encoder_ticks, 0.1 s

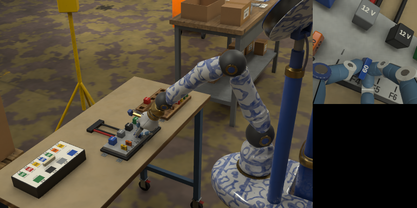R joints -40 17 -25 118 -16 15 123, 561 122 42, 56 -1 -83, 0 -100 1, 3, tips 0 -11 144, 5 8 142, -4 8 143. Torso joints 422. Base. Camera -268 1287 1023, 46 -73 -50, -86 -51 -3
1587,2240,1769,3395,1864,2213,3450,3,0,-11,144,5,8,142,-4,8,143,422,0,0,2048

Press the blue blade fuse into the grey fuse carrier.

1596,2249,1777,3395,1871,2214,3442,48,0,25,114,-31,-18,98,32,-18,97,421,0,0,2048
